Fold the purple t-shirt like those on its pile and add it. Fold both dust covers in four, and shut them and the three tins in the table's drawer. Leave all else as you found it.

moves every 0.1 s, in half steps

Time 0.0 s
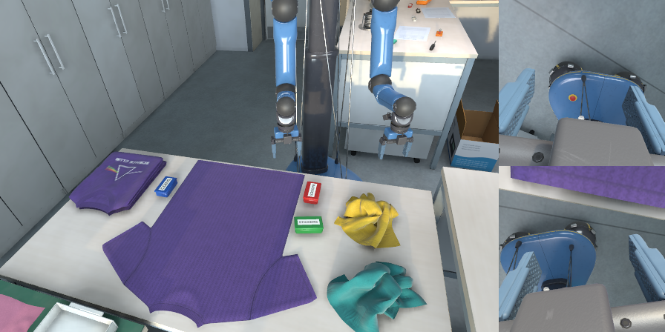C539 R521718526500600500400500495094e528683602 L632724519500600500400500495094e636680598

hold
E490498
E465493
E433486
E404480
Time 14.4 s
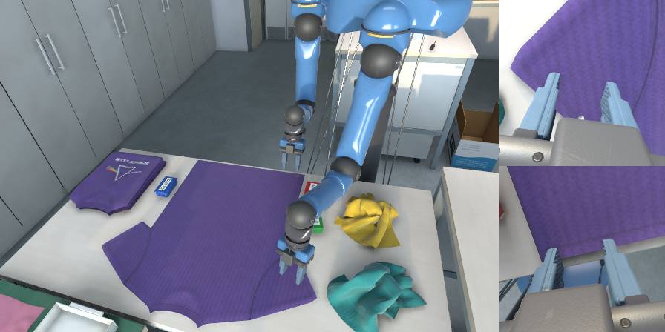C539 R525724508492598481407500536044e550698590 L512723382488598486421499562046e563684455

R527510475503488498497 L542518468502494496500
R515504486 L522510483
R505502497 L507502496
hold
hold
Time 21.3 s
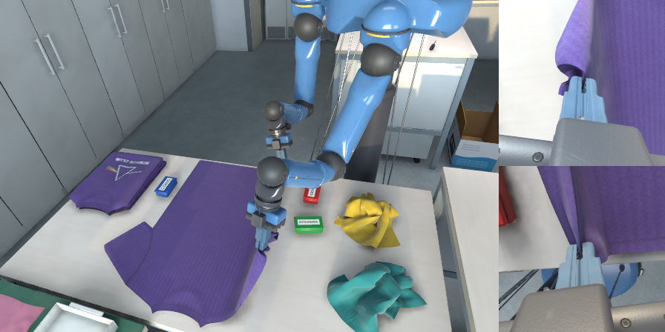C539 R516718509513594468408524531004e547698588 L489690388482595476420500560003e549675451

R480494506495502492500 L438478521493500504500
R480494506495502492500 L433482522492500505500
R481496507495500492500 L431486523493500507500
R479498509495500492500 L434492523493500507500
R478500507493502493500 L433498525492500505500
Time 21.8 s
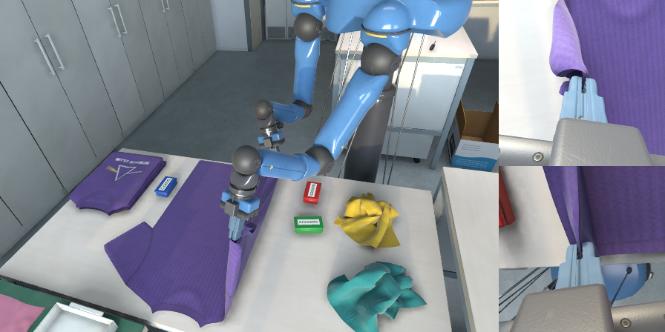C539 R511717510520591463410532531004e545698588 L472686394477593470420500560003e541671454

R480500506493502493500 L431504523490500507500
R481502507495502492500 L431510523491502508500
R481504507495500492500 L434516523491502508500
R481506507495500492500 L439520523491500508500
R481508507495502492500 L440524522493500507500
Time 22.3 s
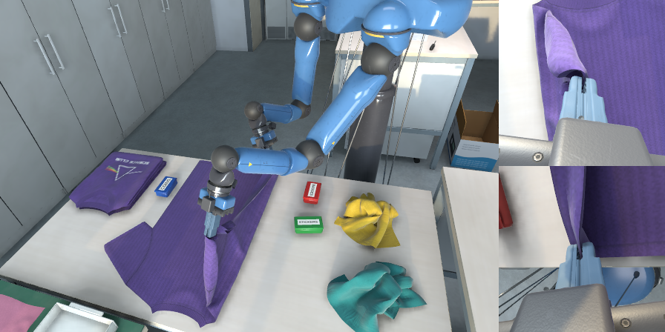C539 R505718512527586457414542529004e544698587 L452690401471588462420500560003e534669460

R483508506495502492500 L444530520492500505500
R484508505495502492500 L448534519490500507500
R486510504496502493500 L451536517491500508500
R489510505496502493500 L457538514491500508500
R489510505496502493500 L461540513491500508500
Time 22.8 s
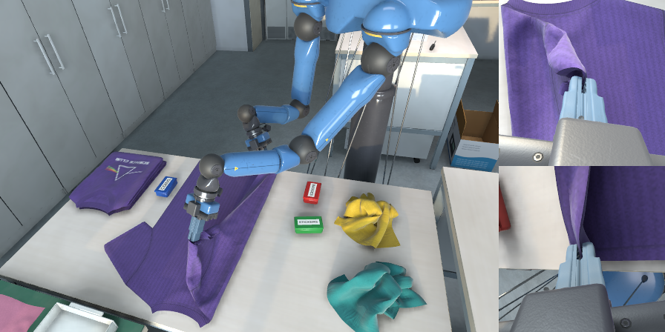C539 R501721514533582453418549529004e542698588 L438701405466582454420500560003e530667465

R489512505496500493500 L467542512491500508500
R491512504496500493500 L472542511492500505500
R494512502496502493500 L476544511492500505500
R494512502496502493500 L479542509493500507500
R497512502496502493500 L483542506493502507500
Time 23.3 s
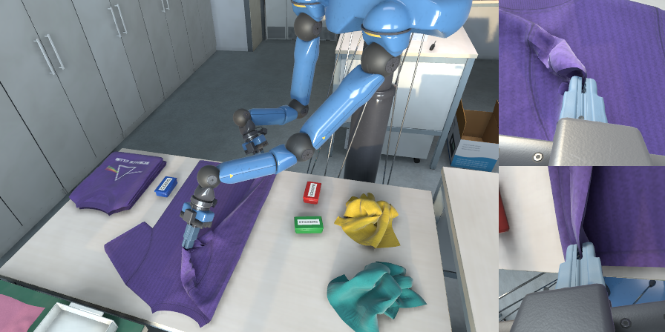C539 R499724514537578449421555527004e541698588 L431712408461577449420500560003e528667468

R497510502496502493500 L488540503492502505500
R497510502497500495500 L492538503493500504500
R498510501497500495500 L493534504494500506500
R500508500497502495500 L495532503493500504500
R501508502498502497500 L498530501495500503500
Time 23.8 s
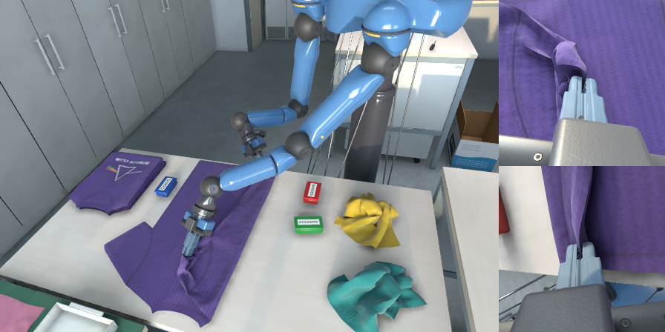C539 R498727515540574446425560526004e541698588 L428723409457571444420500560003e527666470

R501506502498500497500 L498524501496500505500
R500504500 L500514500
hold
hold
hold
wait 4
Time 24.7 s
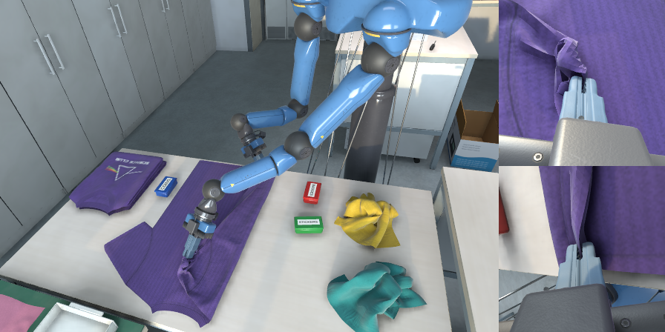C539 R498728515541573446425561526004e541698588 L428726409456569443420499560003e527666470

R502496499501500502500 L509484496502498496500
R504492500 L519466493504498495500
R504490500502500503500 L527456490507500496500
R506490498503498505500 L531454489507500496500
R508490497503498505500 L535452487507498493500
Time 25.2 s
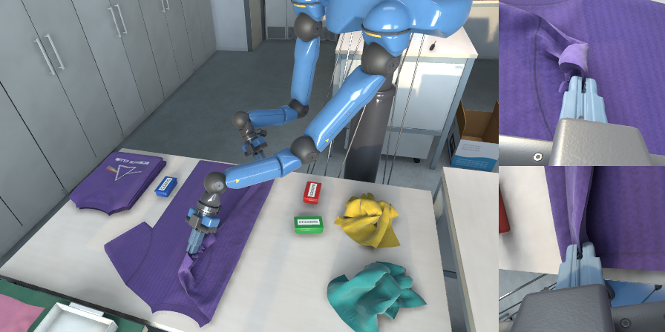C539 R499726514539576447423558526004e542698588 L435716407460574446420500560003e532671469

R508488497503498505500 L536452486507498493500
R509490496505498504500 L538456485507500493500
R512490497505498504500 L541460486509498492500
R514492496503498505500 L545468485510498493500
R516494495504498507500 L549476483510498493500
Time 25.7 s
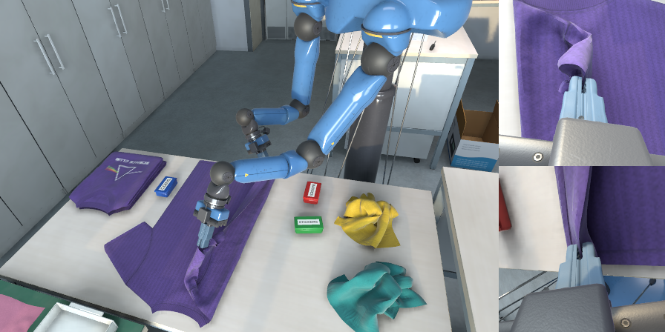C539 R502724513536580451420553527004e543698588 L446705403465581452419500559003e536674467

R522494493505498508500 L555480479509498492500
R526496493505500508500 L561482477509498492500
R530498490505500508500 L560488478510498493500
R527498490504498507500 L555490481510498493500
R519498493503498505500 L537494488507498493500
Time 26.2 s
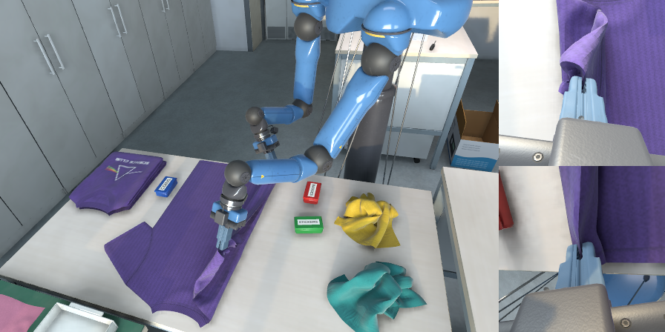C539 R508723511531584456416546529004e546698589 L461702397471586459418500558003e542676462

R511500498 L517500494504498495500
R501502502500500496500 L494510502
R495504503498500489500 L475518509497496502500
R491508504497500488500 L462528515495496503500
R488508503495500489500 L458534515495498503500
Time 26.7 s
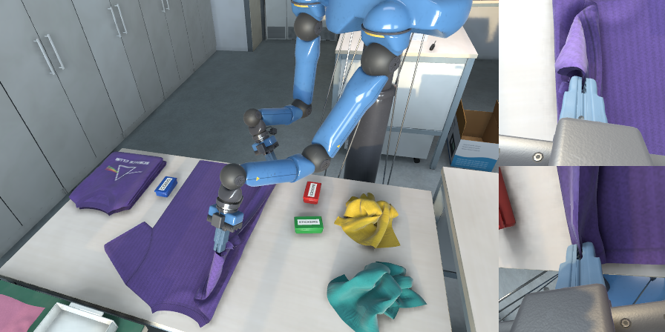C539 R508724511536582455419551528004e545698589 L457707399473587458417501555003e540675463

R489508502495500489500 L459534514493498504500
R491508504495500489500 L465534513493496504500
R492506503496500491500 L470532512495496503500
R492506503497500492500 L473530510495496503500
R495506503497500492500 L475530509495496503500
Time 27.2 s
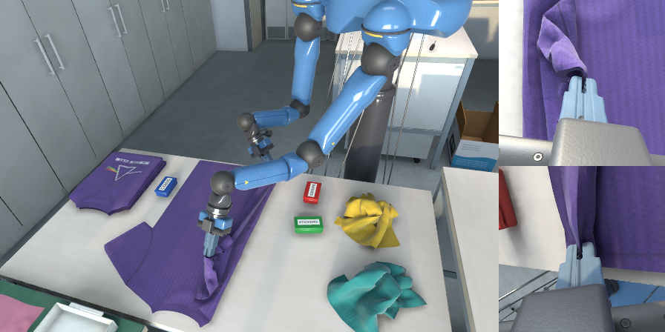C539 R506726512543576452424560526004e543698588 L448716402472583452415501552003e536673466

R495504503497500492500 L478530507495496503500
R494504502497500492500 L481528507495496503500
R494504502498500494500 L481526507496496505500
R495504503498500494500 L484524505495498503500
R497504502498500494500 L486524504497498502500
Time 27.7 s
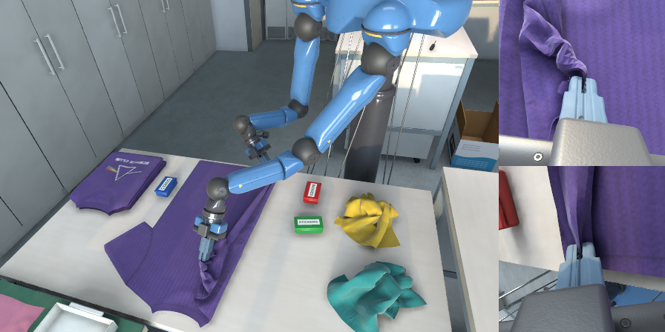C539 R504728513548572450428565525004e541697587 L443723404471580448413501550003e533671467

R497504502498500494500 L487522506497498502500
L489516505497498502500
R498500501 L495508503
hold
R500500500
hold
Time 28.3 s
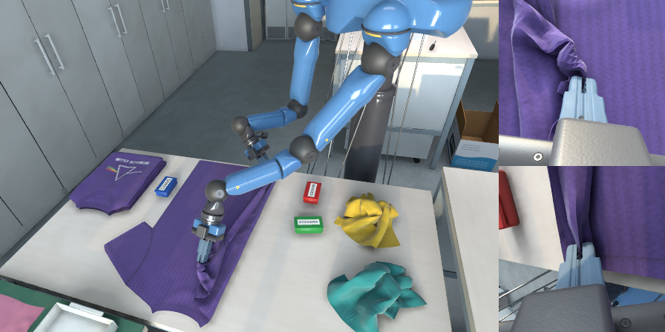C539 R504728513550571450429567524004e540697587 L441727405471579446413501549003e531669468

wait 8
L500500500
hold
L500492500
R500498500501500502500 L500480500502500499500
R500496500502500503500 L502470499503500498500
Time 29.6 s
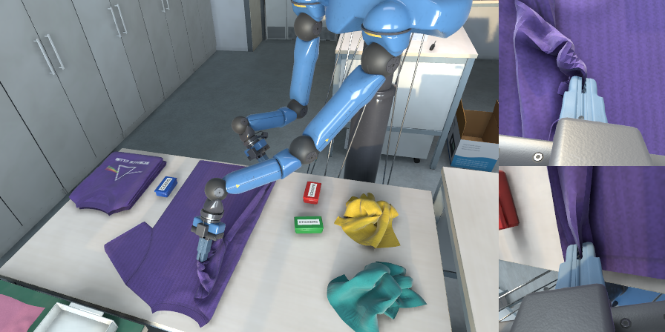C539 R504728513549572450429566525004e540697587 L441724405471580447413501549003e531669468

R502494499500500504500 L502462499506502498500
R502494499500498504500 L504460500506502498500
R503494501503498505500 L506458498505502497500
R503492501504500507500 L507456496505502497500
R504492500502500506500 L508452495507502496500
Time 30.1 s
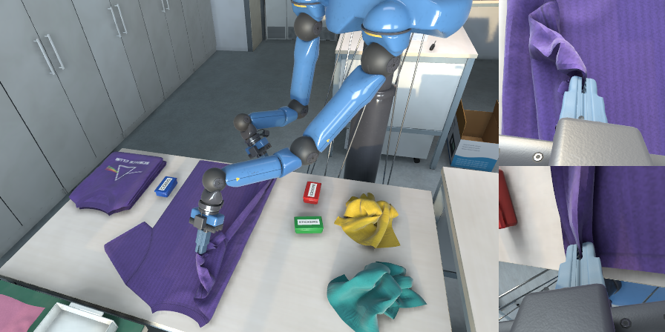C539 R504726513545575452425561526004e541697587 L442712404472583452414500551003e531669466

R506492498502500506500 L514452496507502496500
R506490498504500509500 L521452491508502495500
R509490496502500511500 L533450488510502493500
R514488496502500511500 L547446484510504493500
R516488495505500511500 L560452478510504493500
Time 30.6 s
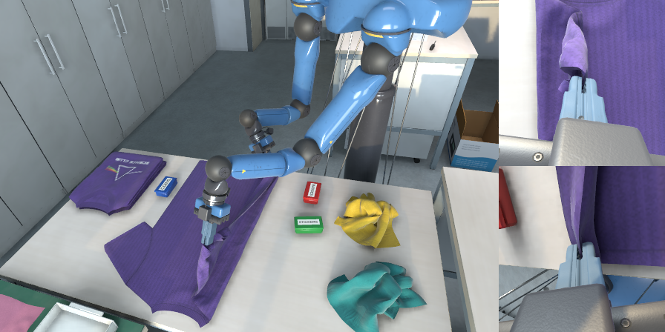C539 R507723512538580454420553527004e543698588 L451698401475588460416500554003e532668462

R517490494505500511500 L567462475510504493500
R517494494505500511500 L574476474510504493500
R517498496505500511500 L575492476510504493500
R517500496505498511500 L576504474512502492500
R516500495507498510500 L580512472511502491500
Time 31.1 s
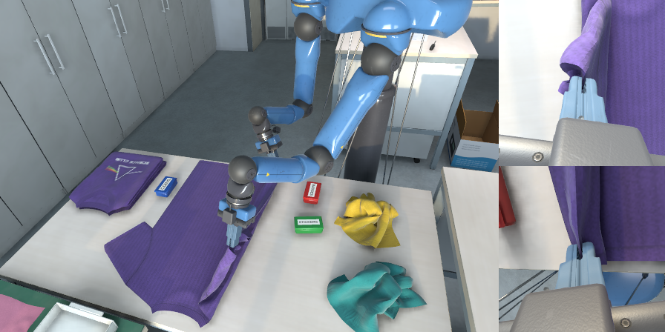C539 R511723510529586459414543529004e546698589 L472695394480593471417500556003e541672456

R516500495507500510500 L577514472509504492500
R514502496507500510500 L569518474510502493500
R511502495505498508500 L555520481508502495500
R508500497504498507500 L542522487506502494500
R504502500502500506500 L530526490
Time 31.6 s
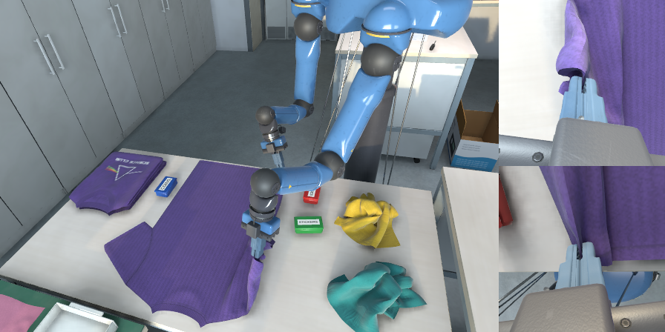C539 R514723509522590464411534530004e547698589 L488701388484596478419500558003e549676452

R504504500 L523530492503500498500
R504504500501500502500 L517532494
R504504500502500503500 L514532496502500499500
R502504499 L511532498
R500502500 L506528498502500499500
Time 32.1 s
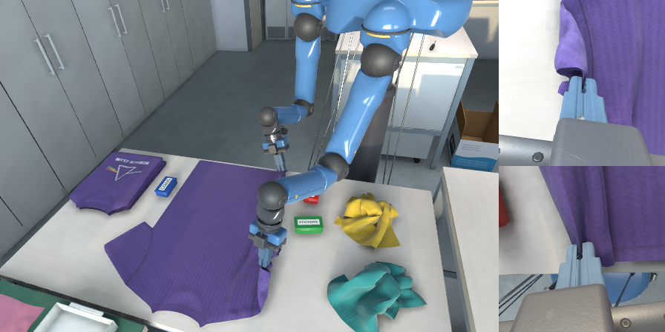C539 R515724509520591464410532531004e548698590 L492710387485597480419500558003e552678453

R500502500501500502500 L503520501
hold
hold
hold
hold
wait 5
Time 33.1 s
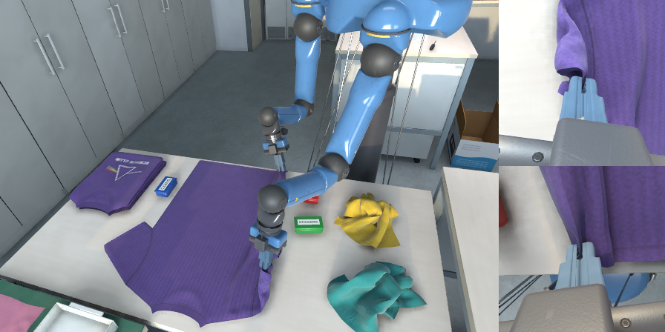C539 R515725509520591465410531531004e548698590 L492711387486597480419500558003e553679453

R497498502499500498500 L489490502
R495496503498500497500 L477482505498498501500
R492496503497500495500 L471478507497498502500
R491496504496500493500 L468478509
R491496504496500493500 L466478510497500502500
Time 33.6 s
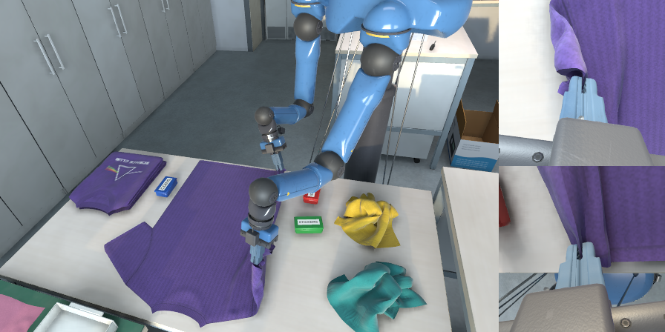C539 R513724509524589462412536530004e548698590 L485707388485597479418500558003e549676453

R491496504497500492500 L464480511497498502500
R489496505497502492500 L462480511497498502500
R489498505496502493500 L460484512497498502500
R489498505495500492500 L458490513495498503500
R487498506496500491500 L458494513495498503500
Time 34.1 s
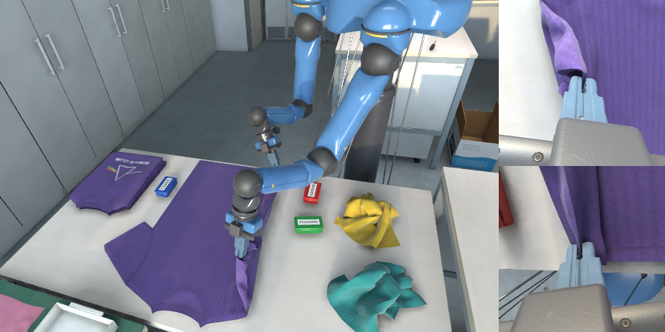C539 R510723511531586458415544529004e546698589 L474703392483595474417500556003e543673454

R486498504496500491500 L459500514493498504500
R486500504496500491500 L459508514492498505500
R487502506496502491500 L461516513492498505500
R487504506496502491500 L461522513493498507500
R486504504495500492500 L461526513491496508500
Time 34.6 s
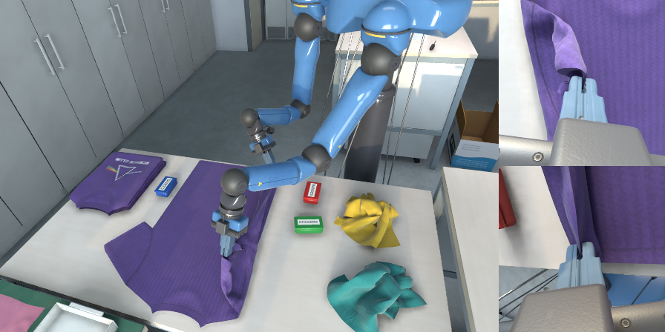C539 R506724512538581455420553528004e544698588 L463707395479592467416500554003e539672458

R489506505495500492500 L462530515490496507500
R489506505496500491500 L464528514490498507500
R488504503497500492500 L465526513490498507500
R488504503497500492500 L467526512492498505500
R491506504497500492500 L467526512492498505500
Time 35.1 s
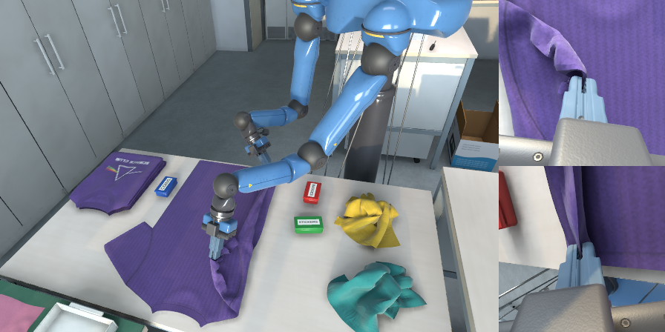C539 R503725513544576452424560526004e541697587 L453714399475588459415500552003e537672462

R493506504498500494500 L469526511490496507500
R493504504498500494500 L472526511490496507500
R492506503498500494500 L473524510492498505500
R492506503497500495500 L475524509493498504500
R495506503498500497500 L478524507493498504500
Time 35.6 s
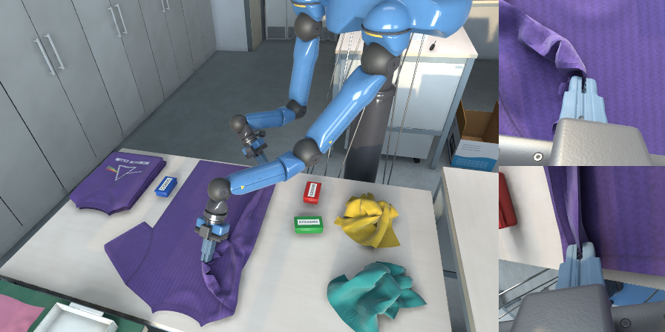C539 R501727514548572450428565524004e539697586 L445722402472583451413500549003e533671465

R497504502500502496500 L479522509493498504500
R497504502500500496500 L483518506495498503500
R497504502498500497500 L487514506495498503500
R498502501499500498500 L493508504
R500500500
